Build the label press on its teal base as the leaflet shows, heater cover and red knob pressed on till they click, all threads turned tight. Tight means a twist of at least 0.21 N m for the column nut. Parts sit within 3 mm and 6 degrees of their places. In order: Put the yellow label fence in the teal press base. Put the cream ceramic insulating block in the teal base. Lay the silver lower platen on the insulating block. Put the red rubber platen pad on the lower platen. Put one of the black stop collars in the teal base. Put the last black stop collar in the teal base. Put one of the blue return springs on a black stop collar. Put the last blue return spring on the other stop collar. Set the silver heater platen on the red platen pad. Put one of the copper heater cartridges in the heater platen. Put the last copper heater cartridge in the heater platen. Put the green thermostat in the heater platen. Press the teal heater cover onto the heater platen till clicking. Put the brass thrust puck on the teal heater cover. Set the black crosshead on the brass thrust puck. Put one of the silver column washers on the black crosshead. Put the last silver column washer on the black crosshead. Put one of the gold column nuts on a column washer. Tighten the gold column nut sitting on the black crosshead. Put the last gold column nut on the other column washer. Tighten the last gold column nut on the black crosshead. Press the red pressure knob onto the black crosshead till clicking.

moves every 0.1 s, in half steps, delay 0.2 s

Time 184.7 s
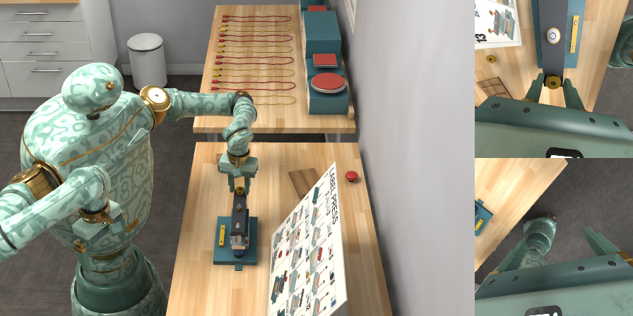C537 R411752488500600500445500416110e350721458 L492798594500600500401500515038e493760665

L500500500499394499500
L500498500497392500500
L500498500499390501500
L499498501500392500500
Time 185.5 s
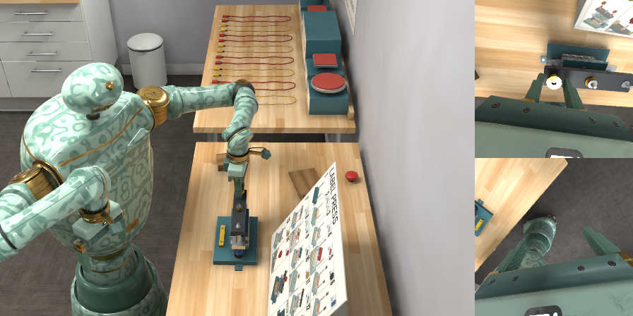C537 R411752488500600500445500416110e350721458 L492798594501600500494500400038e495750667

L499498501500392500500
L499498501500390500500
L499500501499390499500
L501500501499392499500
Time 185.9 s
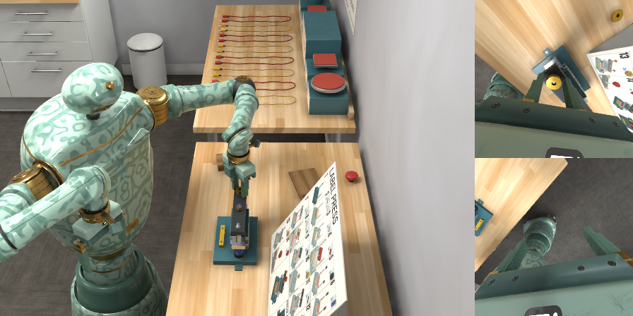C537 R411752488499600500445500416110e350721458 L492798594501600501569500428038e495746667

L500498500499392501500
L499498501499392501500
L499500501500394500500
L500500500500394500500
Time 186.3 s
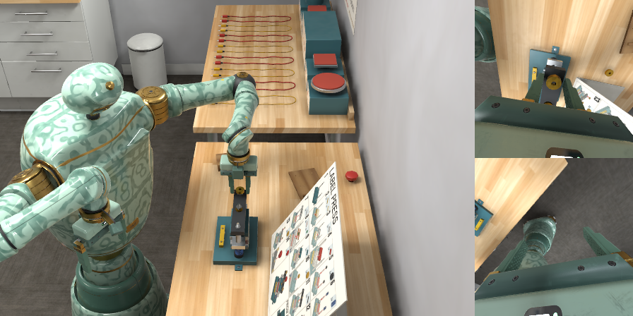C537 R411752488499600500445500416110e350721458 L492798594501600500600499503038e495743667

L500498500499390501500
L499498501499390501500
L499498501500390500500
L497500500500392500500
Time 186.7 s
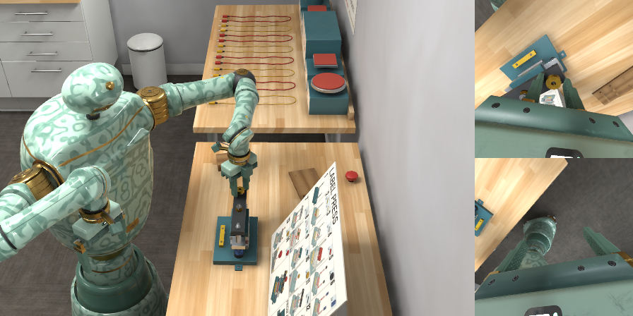C537 R411752488499600500445500416110e350721458 L493798594500600501566500575038e495740667

L497500500500394500500
L500498500499392499500
L500498500499398499500
L499500501500438500500
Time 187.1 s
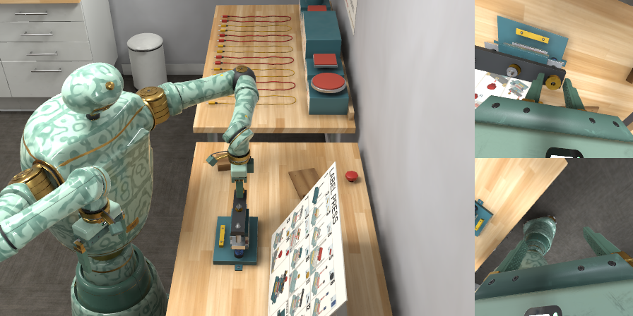C537 R411752488499600500445500416110e350721458 L492798594500600501489499599038e495737667

L499500501500480500500
hold
L500498500
hold
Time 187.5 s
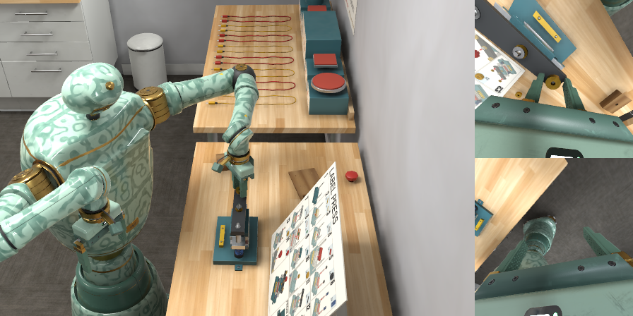C537 R411752488499600500445500416110e350721458 L492798594501600500453500588038e495735667

hold
L500500500500514500462
L500500500500532500500
L499500501500564500500
L499500501500594500500
L499500501500606500500
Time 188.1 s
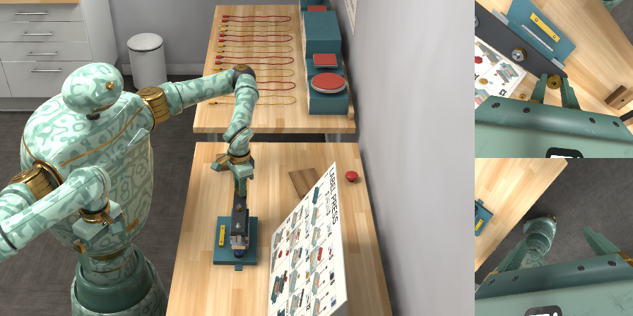C537 R411752488499600500445500416110e350721458 L493798594501600500463500593027e495736667

L499500501500608500500
L499500501500608500500
L499500501500610500500
L499500501500610500500
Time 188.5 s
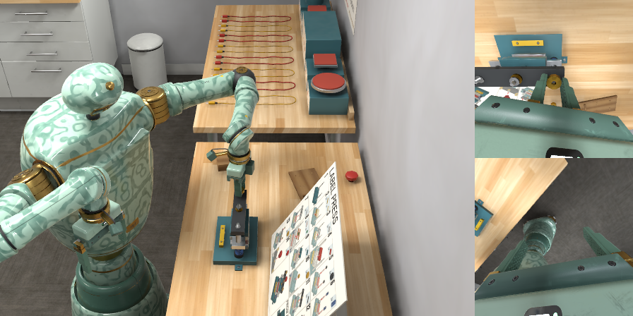C537 R411752488500600500445500416110e350721458 L493798594500600500538500593027e495739667

L499500501500608500500
L499500501500608500500
L499500501500608500500
L499500501500610500500
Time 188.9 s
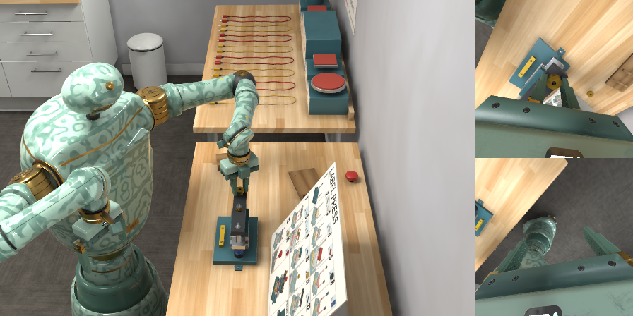C537 R411752488500600500445500416110e350721458 L492798594500600500594500535027e495742667

L499500501500610500500
L499500501500608500500
L499500501500608500500
L499500501500606500500
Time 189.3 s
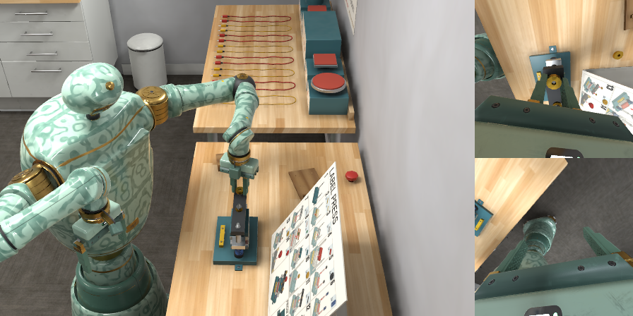C537 R411752488500600500445500416110e350721458 L492798594500600500589500454027e495745667

L499500501500606500500
L499500501500610500500
L499500501500608500500
L499500501500610500500
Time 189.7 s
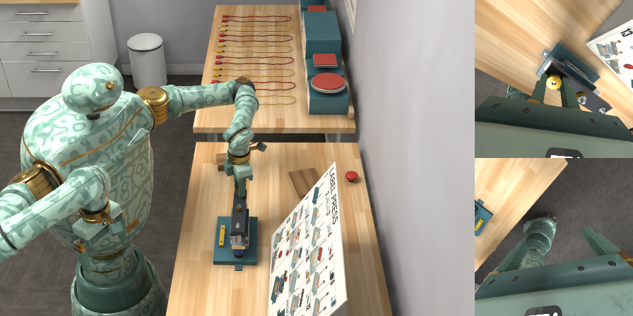C537 R411752488500600500445500416110e350721458 L492798594500600500526500403027e495748667

L499500501500608500500
L499500501500608500500e497526497
L499500501500608500500
L497500500499608501500
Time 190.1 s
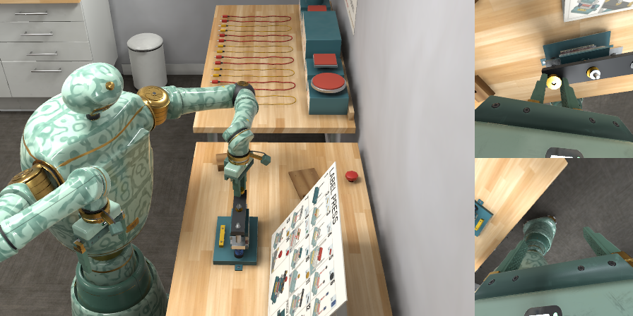C537 R411752488500600500445500416110e350721458 L492798594500600500446500416027e495752666

L497500500500608500500
L499500501500610500500
L499500501500608500500
L497500500500608500500
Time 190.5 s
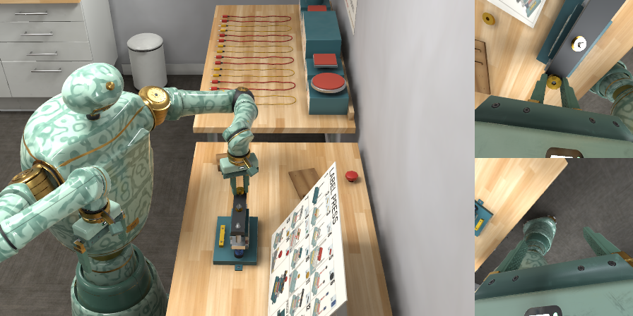C537 R411752488499600500445500416110e350721458 L492798594500600500402500482027e494757665

L497500500500600500500e493530493
L497500500500562500500
L497498500500522500500
hold
